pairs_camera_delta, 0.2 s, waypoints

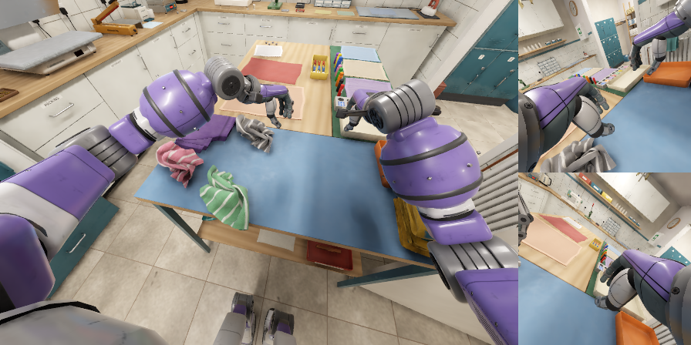R 264 -153 510, 9 29 95, 23 -94 27, 30, tips 15 24 124, 21 70 126, 4 70 125, -13 70 122. L 73 -165 531, 36 55 75, -65 73 -22, 30, tips 15 -25 125, 22 -69 125, 4 -69 125, -13 -70 122. Base. Camera 501, 0 -60 -80

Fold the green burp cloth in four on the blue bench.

R: position x=+0 y=+0 z=-1 rotation rx=-0.2 ry=-0.1 rz=+0.1 grip=-1 thumb thumb_x=+0 thumb_y=+0 thumb_z=+0 index index_x=+0 index_y=+0 index_z=+0 middle middle_x=+0 middle_y=+0 middle_z=+0 ring ring_x=+0 ring_y=-1 ring_z=+1 | L: position x=+0 y=+0 z=-1 rotation rx=+0.0 ry=-0.1 rz=-0.2 grip=+1 thumb thumb_x=+0 thumb_y=+0 thumb_z=+0 index index_x=-1 index_y=+1 index_z=+1 middle middle_x=+0 middle_y=+0 middle_z=+0 ring ring_x=+0 ring_y=+0 ring_z=+0 | base forward=+13 left=+20 turn_left=+0.0
